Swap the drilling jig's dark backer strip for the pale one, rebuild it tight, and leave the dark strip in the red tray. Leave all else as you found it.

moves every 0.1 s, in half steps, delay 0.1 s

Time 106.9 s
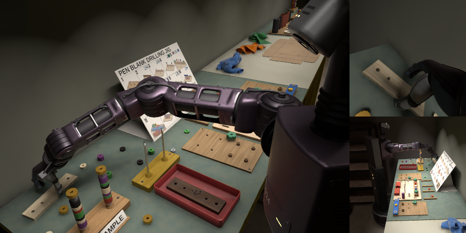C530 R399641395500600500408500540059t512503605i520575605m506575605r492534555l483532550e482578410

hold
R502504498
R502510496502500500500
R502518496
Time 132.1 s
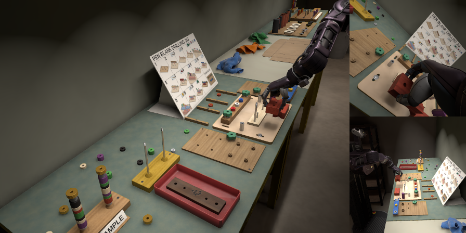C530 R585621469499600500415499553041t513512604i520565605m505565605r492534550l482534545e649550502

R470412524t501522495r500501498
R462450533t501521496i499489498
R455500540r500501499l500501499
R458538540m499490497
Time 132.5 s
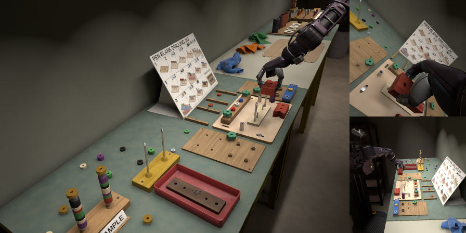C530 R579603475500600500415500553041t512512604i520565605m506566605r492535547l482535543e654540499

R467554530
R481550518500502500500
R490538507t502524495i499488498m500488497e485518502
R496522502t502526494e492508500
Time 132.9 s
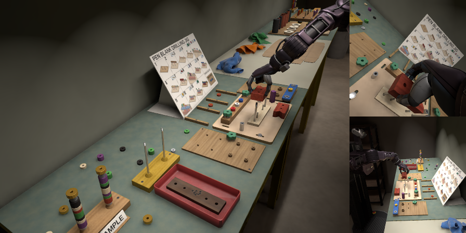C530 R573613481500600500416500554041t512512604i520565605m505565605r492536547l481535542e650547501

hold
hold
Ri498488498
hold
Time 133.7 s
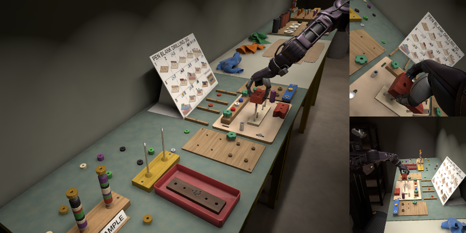C530 R573615481501600502416500554041t513512604i520565605m506565605r492536547l481535542e648548501

R498508496
R500512497
R501512499
hold
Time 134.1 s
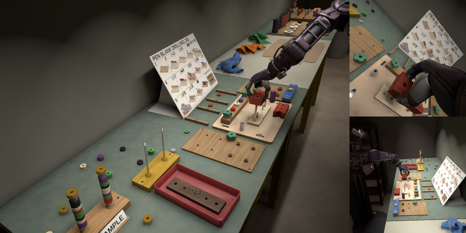C530 R573617481503600504417500556041t513512604i520565605m506565605r492536547l481535542e646548500

hold
hold
R500500497500498500500
R500504497
R500506497501496499500
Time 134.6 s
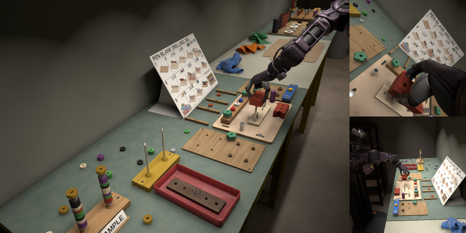C530 R573618481502600504416500555041t513512604i520565605m506565605r492536547l481535542e646549501

R499506499501496499500
R499506499t501524495
R500508497
R500510497
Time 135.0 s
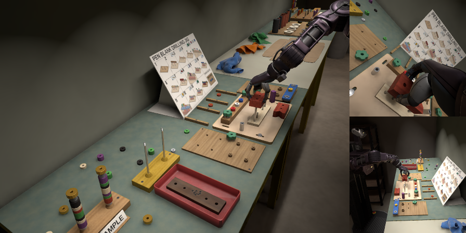C530 R573619481503600504415500553041t513512604i520565605m506565605r492536547l481535542e646550501

R500512497
hold
hold
hold
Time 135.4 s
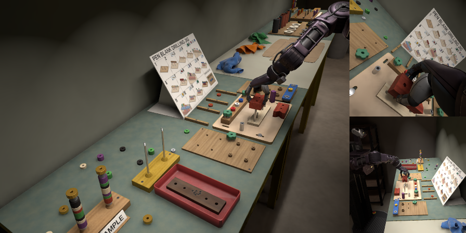C530 R573621481503600504415500553041t513512604i520565605m506565605r492536547l481535542e645552501

R500506497
R500516497
R500528497
R500536497
R500542497e486526501
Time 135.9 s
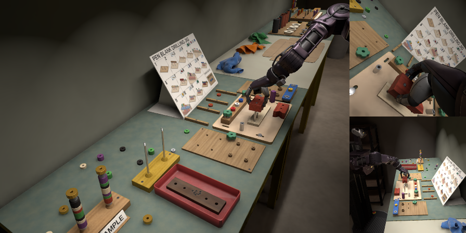C530 R573625481503600504415500553041t513512604i520565605m506565605r492536547l481535542e644554502

R500542497e490522502
R500540497e489524500
R500536497
R500528497
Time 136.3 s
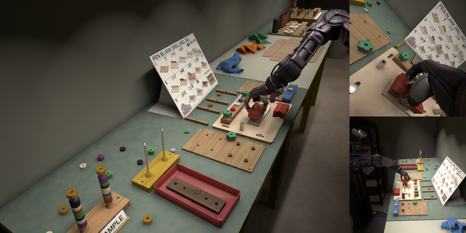C530 R573633481503600504415500553041t513512604i520565605m506565605r492536547l481535542e642559502

R500518497
R500510497
R500502497
hold
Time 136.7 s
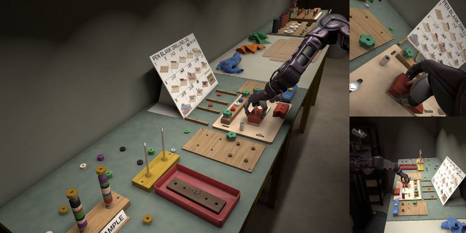C530 R573637481503600504415500553041t513512604i520565605m506565605r492536547l481535542e641562502

hold
Rt500520497i500491499m499491498
R500496497t500508499i500496499m500496499
R500490497t500499500i500501500m500501500
R501482499t501497500i500503500m500503500
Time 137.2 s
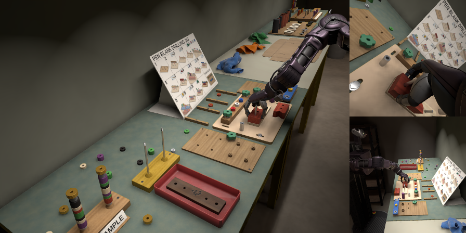C530 R573637481503600504415500553042t512511605i520565605m505565605r492536547l481535542e641562502

R507466501t501496500i500505500m500505500
R516448506t500491500i500510500m500510500r500498502l500499501
R532434518499500501500t500493500i500507500m500507500r500498505l501498505e548452506
R548424528t500496500r500499505l500499503
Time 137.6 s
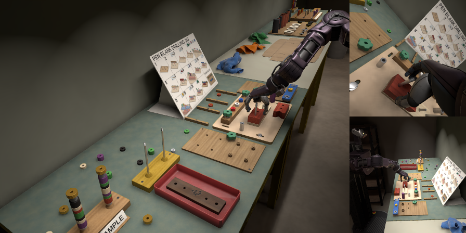C530 R574631482503600505415500553053t513506605i520571605m506572605r492535547l481535543e644558503

R565422536497502500500r500500503l500500504
R574428541497502500500t500501500r500500502l500499503
R583442546496500502500r500500502l501499503e618474511
R587460550l501499502
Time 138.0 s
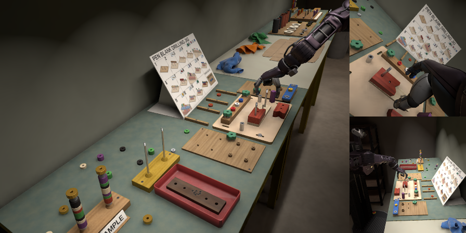C530 R584618488502600503416500554061t513502605i520575605m505575605r492534552l481534547e662549506

R586496549499500501500r500500502
R575534545499502501500l500500501
R557570533
R536588520499500499500
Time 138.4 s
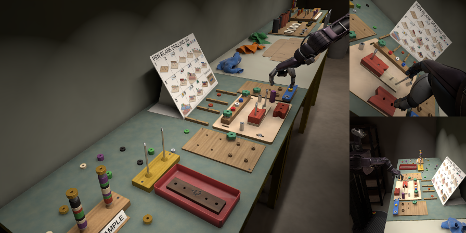C530 R602613498500600501416499554060t513503605i520575605m505575605r492534555l482533550e685551508

R517584508
R507568504e503552511
R501546501e500542508
R500528500e503526506
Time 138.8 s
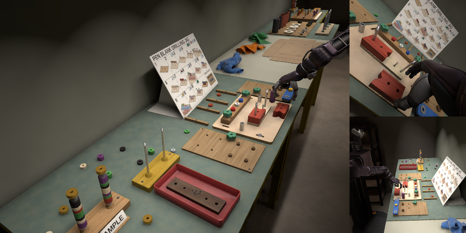C530 R608630502501600500416500554060t513503605i520575605m505575605r492534555l482533550e688563511

R500512497e499510501
hold
R498500496
hold
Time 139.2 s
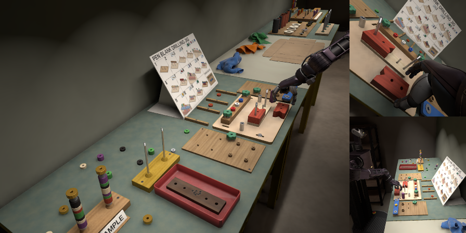C530 R609634503500600500416500554060t513503605i520575605m505575605r492534555l482533550e688566511

hold
R499504499
R499510499500498500500
R499518499
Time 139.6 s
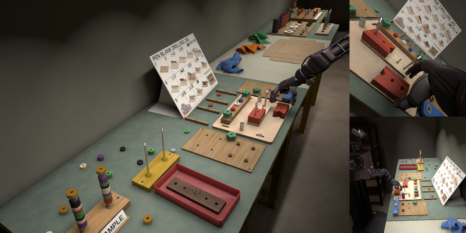C530 R609635503500600500416500554060t513503605i520575605m505575605r492534555l482533550e688566511

R499524499499498501500
R499522499
R500514500
hold
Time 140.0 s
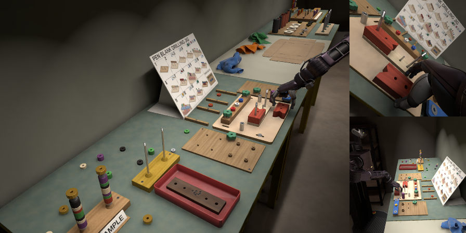C530 R608639503500600500415500553060t513503605i520575605m505575605r492534555l482533550e688569512

R500502497
hold
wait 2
Rt500512500i500488500m500488500
hold
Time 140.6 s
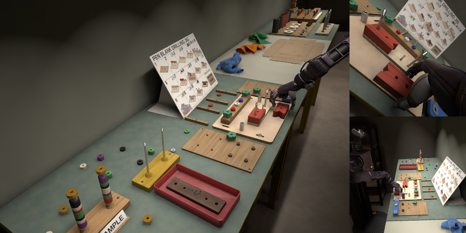C530 R608640503500600499415500553060t513503605i520575605m505575605r492534555l482533550e688570512

Rt500511500i500493500m500493500
Rt500505499i499499500m500499499
Rt501516498i499494499m500495498r500500498l500500498
Rt502525495i499488498m499489497l501500498
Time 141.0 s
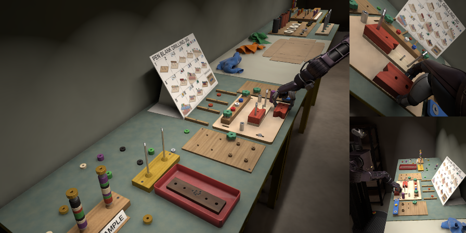C530 R608640503500600499415500553044t513511605i520567605m506567605r492534555l482533550e688570512

R499494499t502524495m499488497r500500497
R499486499t502527493i499484497m499485496l501501498
R500470497r500500498
R500452497r500500498l500500498
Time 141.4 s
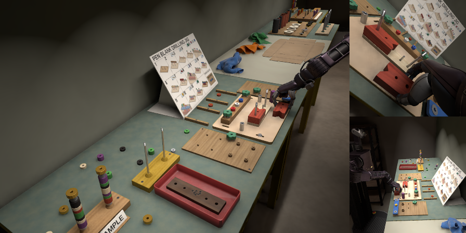C530 R608639503500600500415500553041t513513605i520566605m505566605r492534552l483533548e688569512

R499428499r500500498l500500498e512452490
R496408499
R490392499t502526494m500486497r500500498l500500498
R485386502t502525494i499486498m500487497r500501498
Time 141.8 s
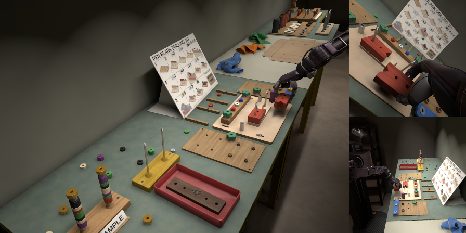C530 R608626503500600500415500553041t513513605i520566605m505566605r492534550l482533545e690561510

R475394507t501524494l500501498
R462412511t501522495i499488498m500489497
R450450516500502500500t501521495r500501499e457466493
R440498518t502520496i499489498m500490498l500501499
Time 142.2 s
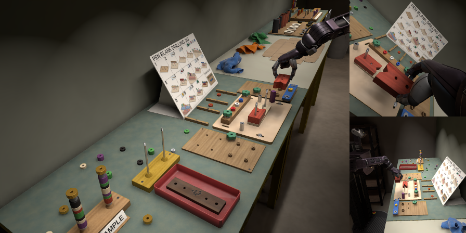C530 R604605504500600500415500553041t512512605i520566605m505566605r492535548l482534543e689551507

R443536518
R457554515t502522495r499501499
R475550510
R487538502t502523495i498488498m499489497
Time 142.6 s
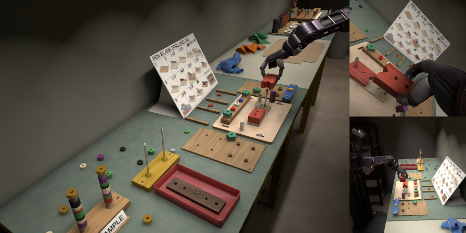C530 R593609508500600499416501554041t513512604i520565605m506566605r492535547l482535542e678551508

R496520499t502525495i498487498m499488497
R500508497
R500500497t502525494
hold
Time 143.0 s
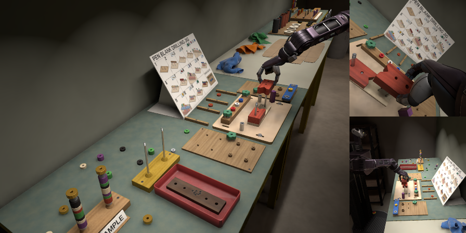C530 R591615509500600499416500554041t513512605i520566605m505566605r491536547l482535542e676554509

hold
R499500499496500502500t502524495
R499502499492498506500
R499504499
R500508497t502522495i499488498m500489497
